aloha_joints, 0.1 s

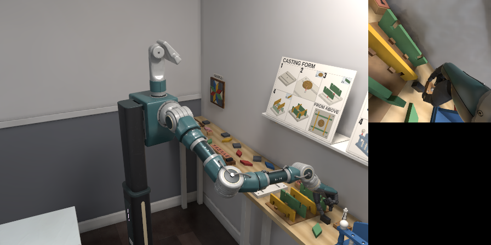R joints 3 60 4 76 43 -49 -8, 498 -624 59, -2 -35 -94, 99 -12 2, 20, tips 15 23 124, 15 71 125, 6 43 74, -10 40 66, -21 39 60. Torso joints 779. Base. Camera -573 -1225 882, 49 79 -36, 84 -54 -2
[0.052, 1.045, 0.068, 1.333, 0.750, -0.856, -0.133, 0.21, 0.015, 0.023, 0.124, 0.015, 0.071, 0.125, 0.006, 0.043, 0.074, -0.010, 0.040, 0.066, -0.021, 0.039, 0.060, 0.779, 0.000, 0.000, 0.000]

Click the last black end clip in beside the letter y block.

[0.100, 1.015, 0.035, 1.285, 0.714, -0.865, -0.109, 0.14, 0.015, 0.028, 0.124, 0.015, 0.068, 0.125, 0.006, 0.043, 0.074, -0.010, 0.040, 0.066, -0.021, 0.039, 0.059, 0.779, 0.000, 0.000, 0.000]
